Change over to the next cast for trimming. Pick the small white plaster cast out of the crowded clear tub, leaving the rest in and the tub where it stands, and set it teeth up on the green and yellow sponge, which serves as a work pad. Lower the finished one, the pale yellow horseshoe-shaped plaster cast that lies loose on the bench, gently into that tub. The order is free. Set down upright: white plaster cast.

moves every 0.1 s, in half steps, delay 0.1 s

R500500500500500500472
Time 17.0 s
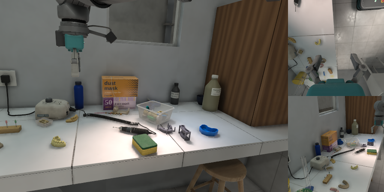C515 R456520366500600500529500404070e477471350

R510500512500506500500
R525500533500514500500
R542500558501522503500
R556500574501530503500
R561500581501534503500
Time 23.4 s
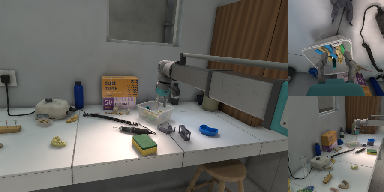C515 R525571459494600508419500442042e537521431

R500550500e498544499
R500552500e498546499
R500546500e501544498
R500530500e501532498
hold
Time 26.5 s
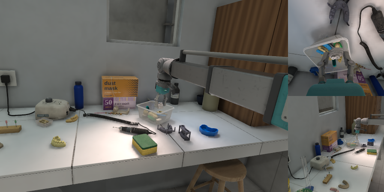C515 R524567457494600508416499446037e536518430

R476500429498536499500
R476500424498538499500
R477500423498538499500
R474500424498538499500
R476500424500538500500
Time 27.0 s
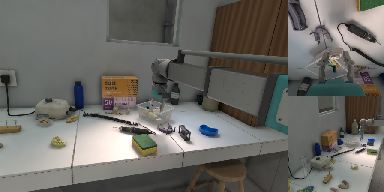C515 R518567437498600508403500477037e531518412

R477500423500536500500
R477500423500536500500
R476500424500536500500
R476500424500538500500
R476500424500536500500
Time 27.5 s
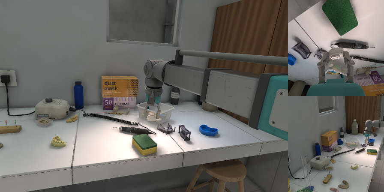C515 R512567417501600509401500511037e525518392

R477500427502536501500
R480500438503530499500
R486500454500522500500
R492500476500510500500
hold
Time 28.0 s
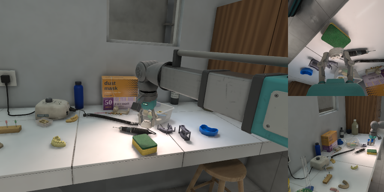C515 R507567401504600509407500537037e520518375

R498500499500500500500
hold
R500502500
R500510500e500512500
R502526501e500526500
R500542500e500538500
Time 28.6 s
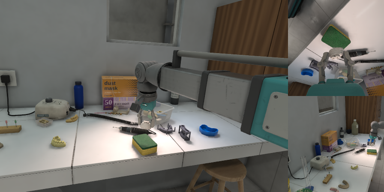C515 R507568400504599509407500537037e519519374

R500552500e500546500
R500552500e500546500
R500544500e500544500
R500528500e500528500
hold
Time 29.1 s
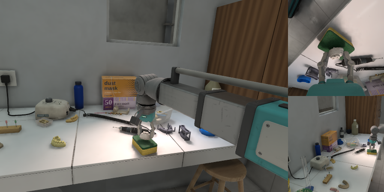C515 R507581400504600509407500537037e519532374

hold
hold
hold
R500500500500500500517
hold
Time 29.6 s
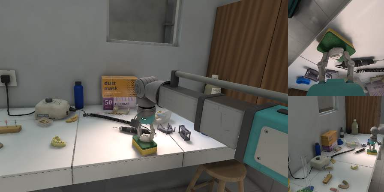C515 R507581400504599509407500537037e519532374

hold
hold
hold
hold
hold
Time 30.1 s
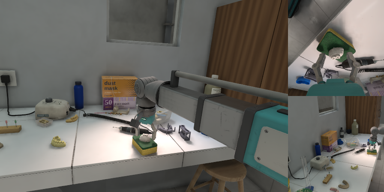C515 R507581400504599509407500537054e519532374

hold
R500496500
R500482500e500482500
R500468500e500468500
R500462500e500464500
R500472500e500472500
hold
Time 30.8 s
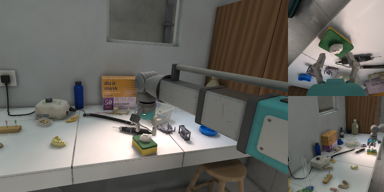C515 R507574400504599509407500537054e519525374

R500498500
hold
hold
R485500499502506505500
R467500499501512512500
R452500497500518518500
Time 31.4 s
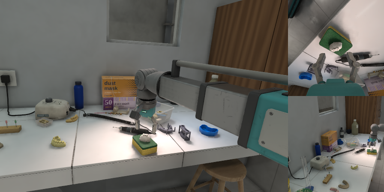C515 R506574400502599510408498538054e519525374

R443498497500520522500
R438496497499522524500
R438496497497522523500
R438494497495524522500
R439492495494524524474
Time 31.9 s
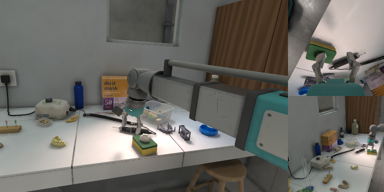C515 R491573400485598510418482555054e513525374

R438492497494524524500
R438490497492524523500
R438490497491524522500
R439488495490522524500
R439486495490522524500
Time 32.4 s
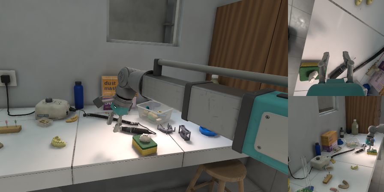C515 R474571399467594509438471573031e506525374

R440486498488524523500
R438484497486524522500
R438484497486524522500
R441482496485524524500
R440480498484524523500
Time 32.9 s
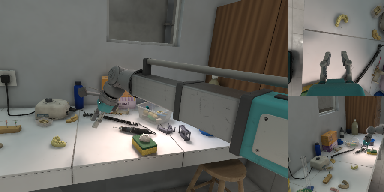C515 R457567398450586508462470588028e498525374

R438480497482524522500
R438480497482522522500
R439478495480522521500
R440478498477522522500
R438476497477522522500
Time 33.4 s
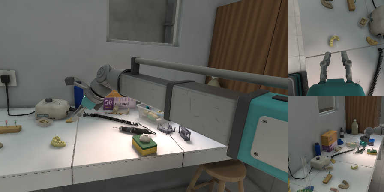C515 R441562397435576506487481597028e490525375

R441478496478522520500
R452480497482518518500
R462484499486514513500
R480492499492508507500
hold
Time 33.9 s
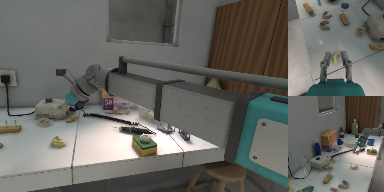C515 R427557396424565506507499600028e482525375

hold
hold
R500508500e500508500
R500522500e500524500
R500538500e500536500
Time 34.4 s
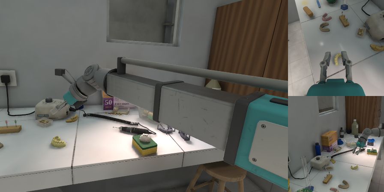C515 R426559396424565506508500600028e481527375

R500552500e497544501
R500558500e496546500
R500554500e497544501
R500552500e500544500
R500552500e500544500
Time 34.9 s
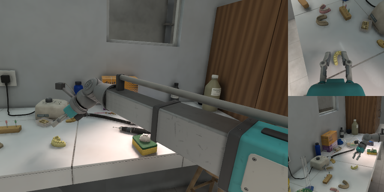C515 R426571396425566506508500600028e481537375

R500552500e500544500
R500546500e502544501
R500534500e504540500
hold
hold
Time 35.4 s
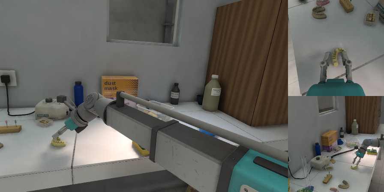C515 R426582396424564506508500600028e481550375

hold
R503506495500494496500
R504514488498490490500
R502524492499492481500
R502530496499498477500
